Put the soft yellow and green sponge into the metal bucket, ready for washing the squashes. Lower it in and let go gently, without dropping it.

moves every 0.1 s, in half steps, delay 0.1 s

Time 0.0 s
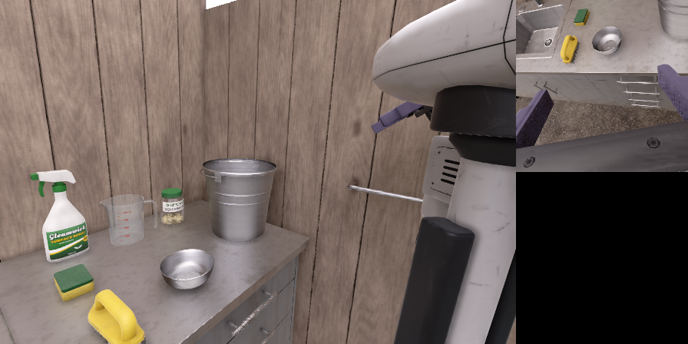C513 R561502383420557517531516594110e670531350

hold
R486498499498502499500
R463494499500504497500
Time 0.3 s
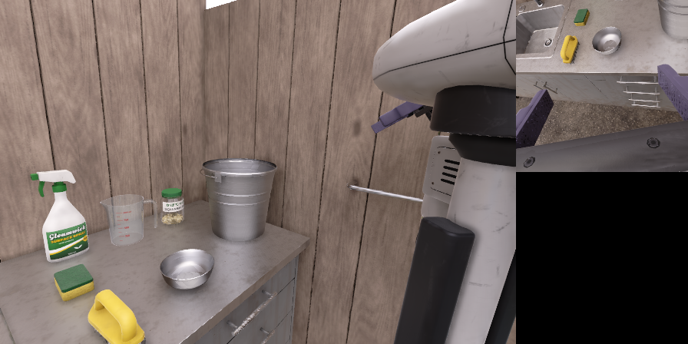C513 R561501383420557517531517594110e670530350

R433488498501506493500
R410484498500508490500
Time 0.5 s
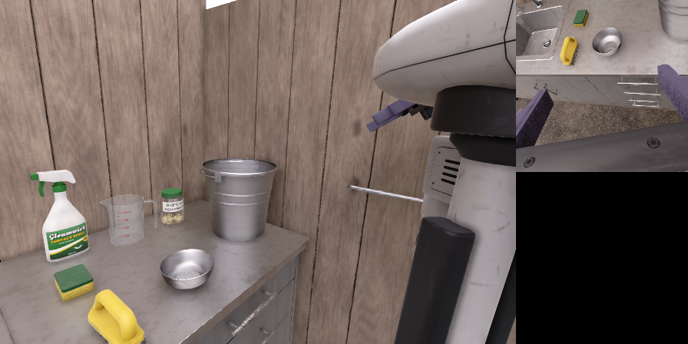C513 R557501383421558518533516593110e670527350

R421486497499506492500e465412526
R458494498500504497500e480472548
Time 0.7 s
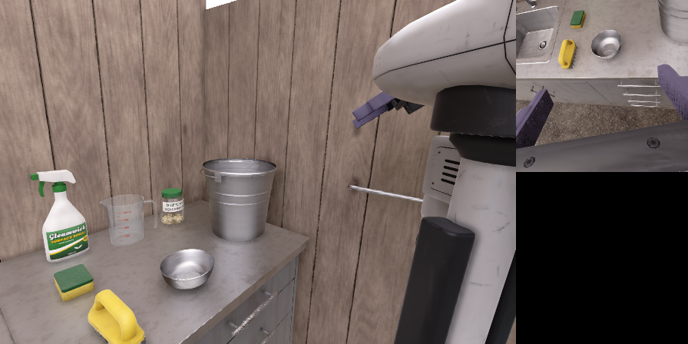C513 R545499383424562520536515592110e664512353

R492498501e489518573
Re492534582
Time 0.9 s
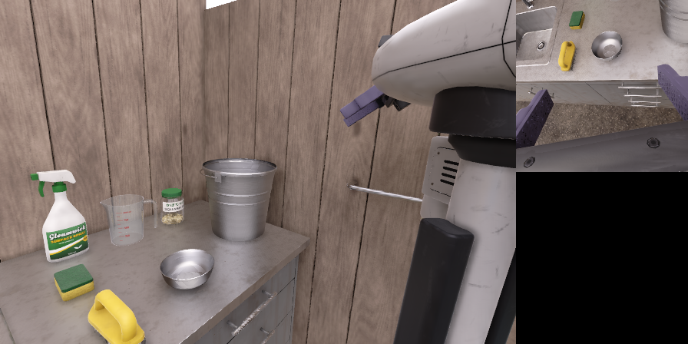C513 R544499383424562521537515592110e663514359

Re485534585
Re479532582
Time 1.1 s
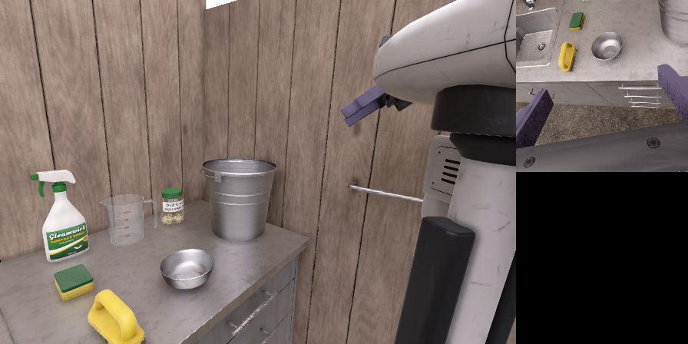C513 R544499383424562521537515592110e663515364

Re473532583
R499500502e466528583
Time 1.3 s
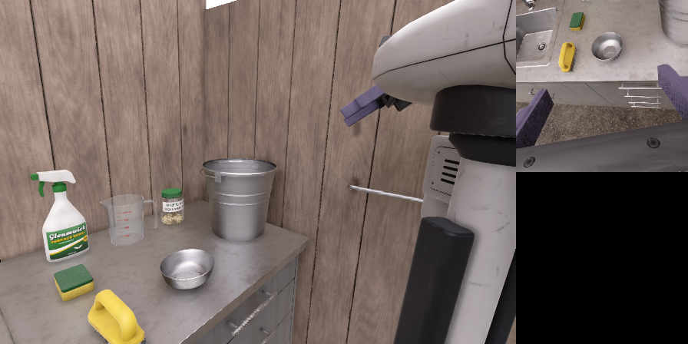C513 R544499383424561521537515592110e660520376

R479498501500502497500e460500570
R437492499499504494500e444448555
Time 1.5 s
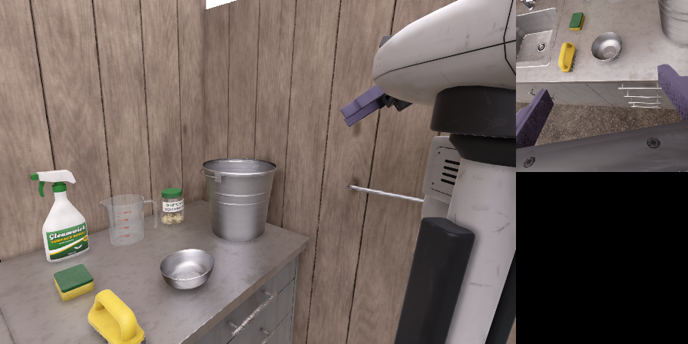C513 R544498382424561521537514592110e658522381

R504502508500502500500
hold
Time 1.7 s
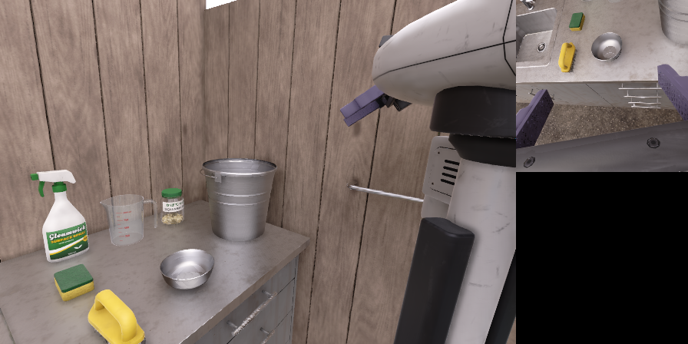C513 R544499383424562521537515592110e658522381

hold
R503500502500502500500
hold
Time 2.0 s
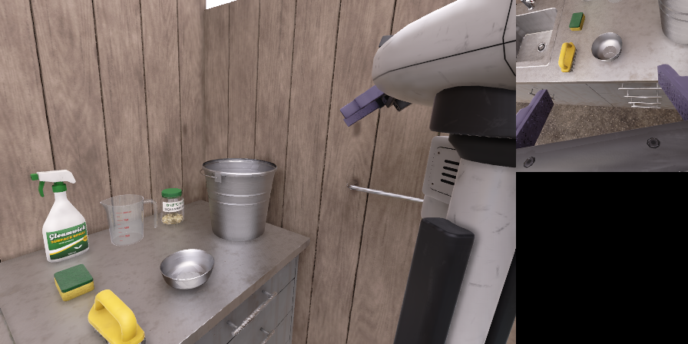C513 R544499383424562521537515592110e658522381

R502496501
R499480502
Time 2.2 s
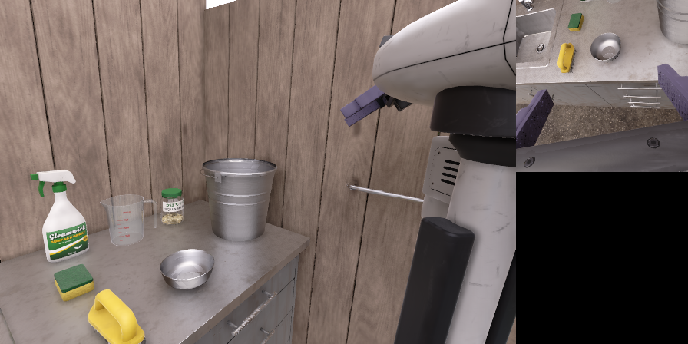C513 R544498383424562522538515591110e658521380

R500450503
R500420503e481436485
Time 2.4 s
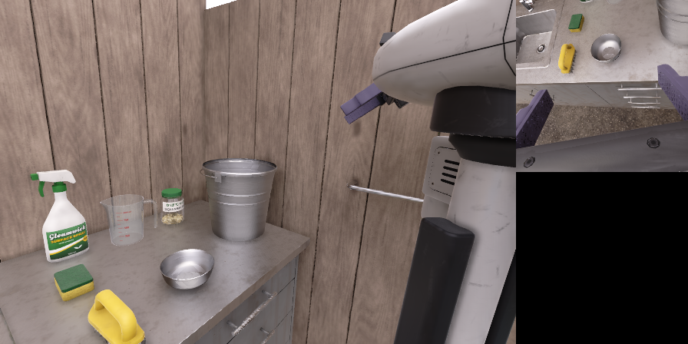C513 R544496383424562521538515591110e658521380

R496402499500502497500e476420479
R492402494e473420476
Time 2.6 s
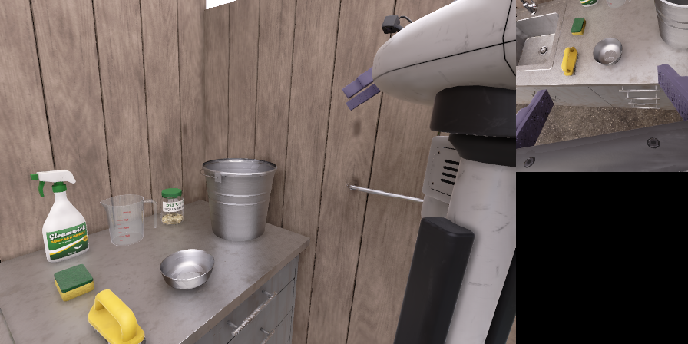C513 R544484383425562522538515591110e655510378

R493422492500500500500e475440483
R497454495e486468489
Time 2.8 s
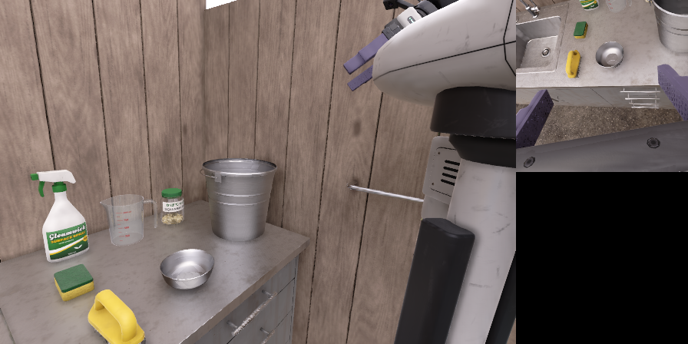C513 R543476382425563522539514591110e652504376

Re495490496
hold
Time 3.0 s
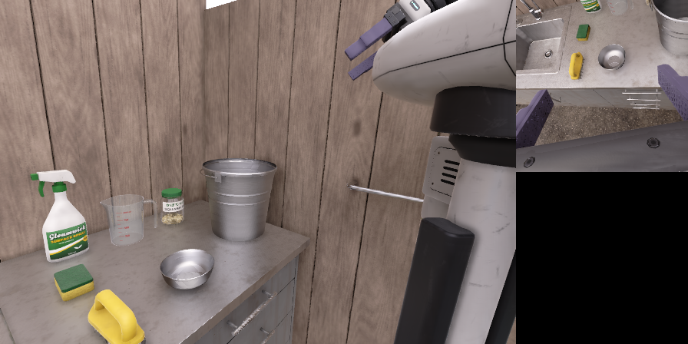C513 R543474382425562522538515591110e651502376

R499500502
hold
R497498500500500500490
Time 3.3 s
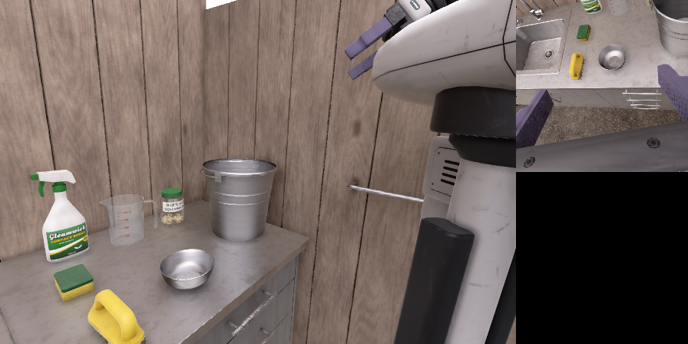C513 R543474382425562522538515591110e651502376

R476474502500502497500
R447446507501504496500e447432507
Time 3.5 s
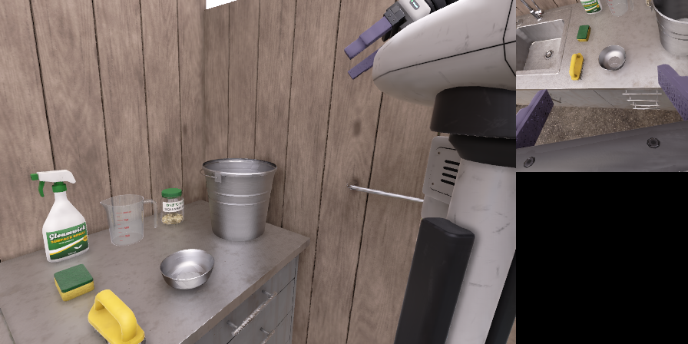C513 R543473382425562522538515591110e651502376

R428444507501504496500e423432534
R425464508500502497500e406462579
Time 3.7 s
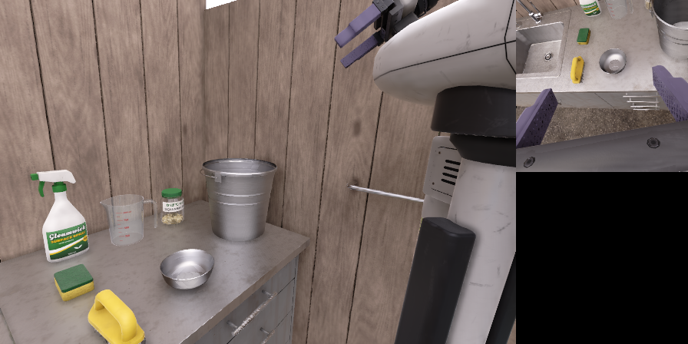C513 R536467383426564523540513591100e646496376

R430480509498502496500e383488614
R421504510498504496500e376498614
